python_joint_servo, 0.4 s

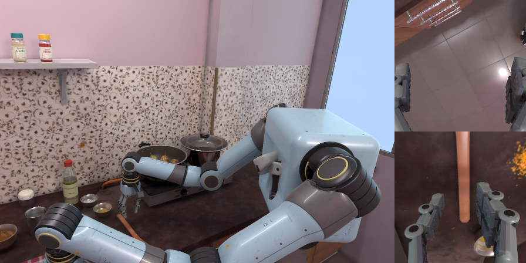R joints 40 1 63 1 -99 52, 594 -246 71, 5 1 -100, 79 62 5, 40. L joints 48 8 71 22 -112 98, 612 249 202, 10 -25 -96, -99 -8 -8, 104. Torso joints 507. Camera 341 759 782, -1 -95 -32, -100 -1 6
right.servo_j([0.702, 0.014, 1.102, 0.021, -1.733, 0.903])
right.gripper.move(0.040)
left.servo_j([0.844, 0.137, 1.232, 0.386, -1.955, 1.711])
left.gripper.move(0.104)
torso.move(0.507)

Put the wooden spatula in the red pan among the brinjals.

right.servo_j([0.787, 0.006, 0.820, 0.006, -1.590, 0.903])
left.servo_j([0.844, 0.138, 1.231, 0.388, -1.955, 1.711])
